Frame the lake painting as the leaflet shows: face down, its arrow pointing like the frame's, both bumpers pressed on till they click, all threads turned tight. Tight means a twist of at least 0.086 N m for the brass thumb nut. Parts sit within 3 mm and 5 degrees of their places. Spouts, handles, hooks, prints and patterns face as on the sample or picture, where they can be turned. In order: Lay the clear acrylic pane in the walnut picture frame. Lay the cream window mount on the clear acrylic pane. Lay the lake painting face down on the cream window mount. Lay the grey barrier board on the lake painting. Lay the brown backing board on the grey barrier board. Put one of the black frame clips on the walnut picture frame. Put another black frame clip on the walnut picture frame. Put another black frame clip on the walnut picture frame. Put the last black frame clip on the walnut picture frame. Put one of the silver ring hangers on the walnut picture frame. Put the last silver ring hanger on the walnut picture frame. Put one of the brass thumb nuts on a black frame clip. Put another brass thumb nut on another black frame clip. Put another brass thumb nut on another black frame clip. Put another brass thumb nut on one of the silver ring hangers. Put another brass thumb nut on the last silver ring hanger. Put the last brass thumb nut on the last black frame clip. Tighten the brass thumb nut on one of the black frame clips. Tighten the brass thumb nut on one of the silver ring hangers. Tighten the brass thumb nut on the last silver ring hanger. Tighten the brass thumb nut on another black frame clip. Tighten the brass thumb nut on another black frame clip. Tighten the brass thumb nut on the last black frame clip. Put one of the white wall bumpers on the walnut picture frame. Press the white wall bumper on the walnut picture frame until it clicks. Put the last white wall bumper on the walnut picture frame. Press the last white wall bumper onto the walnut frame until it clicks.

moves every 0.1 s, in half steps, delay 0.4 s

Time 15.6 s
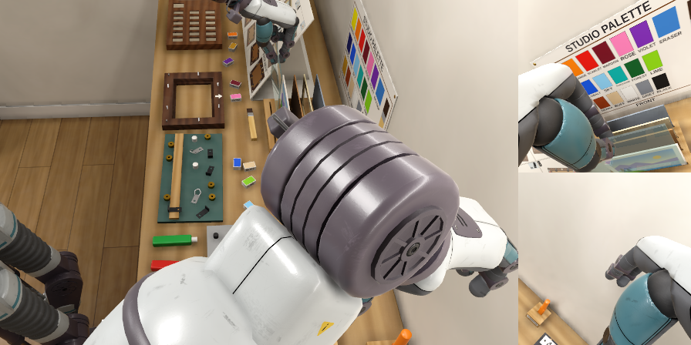C549 R539610311500600500594500533119t521486652i530630654m506630655e444626249 L516684499511599501406510467000t521451652i525436655m508444579e391646556

L492498502500500504500
L482498509499500510500
L465502519497500518500
L450510526497498525500
L439520530496498531500
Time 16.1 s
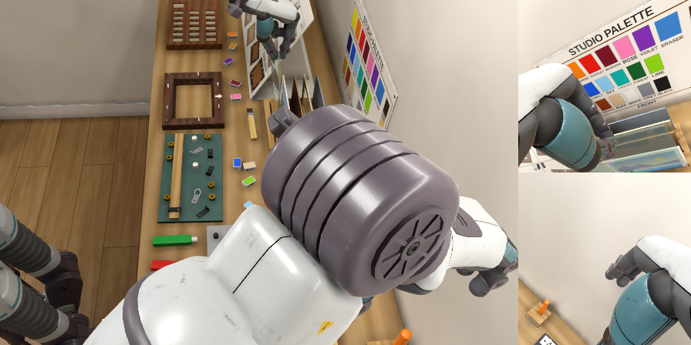C549 R539610311500600500594500533119t521486652i530630654m506630655e444626249 L516683500510599500406510467000t521451652i525436655m508444579e391646557

L433532532496500535500
L433544532497500537500
L434550531495500538500e488488507
L436554533496500540500
